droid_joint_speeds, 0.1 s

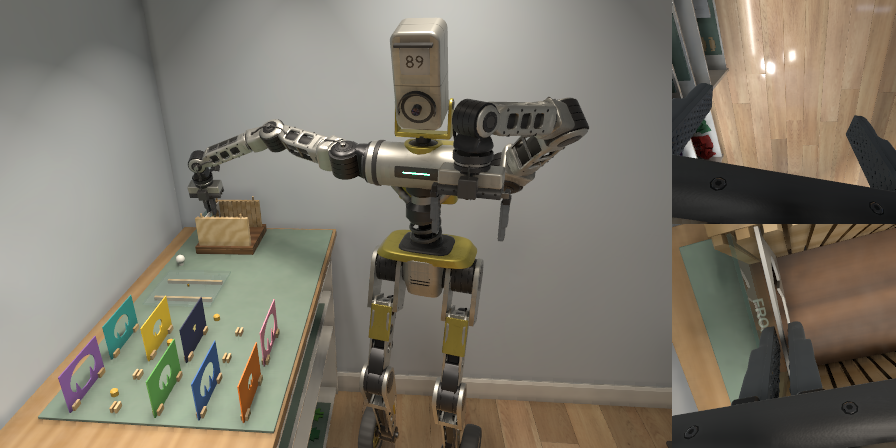R joints 71 114 -108 48 -75 71 97, -35 -783 133, -25 -7 -97, -26 97 0, 9. L joints 134 26 -121 66 -51 99 -147, 499 197 431, 0 0 -100, 0 100 0, 110. Torso joints 441. Base. Camera 1421 325 860, -84 -36 -41, -38 93 -4

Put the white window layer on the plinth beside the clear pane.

[-0.18, 0.09, 0.28, 0.10, -0.05, 0.11, 0.03, 0.84, 0.00, 0.01, 0.00, 0.01, 0.00, 0.00, 0.00, 0.00, 0.001, 0.000, 0.000, 0.00]
